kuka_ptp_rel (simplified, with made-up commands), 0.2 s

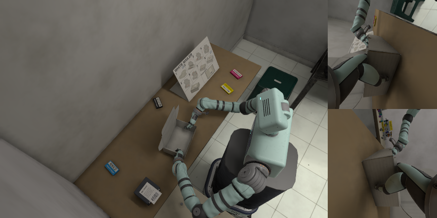R joints 15 18 -11 96 89 -73 -74, 471 -108 31, 53 27 -81, -10 96 26, 13, tips 15 32 104, 18 58 104, 3 57 104. L joints 42 53 -64 98 90 -23 -64, 477 120 25, 53 -17 -83, 8 99 -15, 3, tips 11 -32 104, 18 -48 104, 6 -48 105. Torso joints 285. Base. Camera 260 633 1542, 24 -46 -86, -93 -36 -6

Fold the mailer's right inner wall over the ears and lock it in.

R: PTP_REL {A1 0.12, A2 -0.21, A3 0.05, A4 -1.08, A5 0.71, A6 0.05, A7 -1.25}
R: GRIP(0.3)
R: SET_thumb({thumb_x -2.5, thumb_y -6.8, thumb_z 6.8})
R: SET_index({index_x -0.3, index_y 6.9, index_z 3.2})
R: SET_middle({middle_x 0.9, middle_y 2.7, middle_z 1.4})
L: PTP_REL {A1 0.02, A2 -0.04, A3 0.00, A4 -0.08, A5 0.13, A6 -0.02, A7 -0.12}
L: GRIP(0.0)
L: SET_thumb({thumb_x -0.8, thumb_y 7.8, thumb_z 6.8})
L: SET_index({index_x 0.0, index_y -4.7, index_z 3.3})
L: SET_middle({middle_x -0.9, middle_y -3.0, middle_z 1.8})
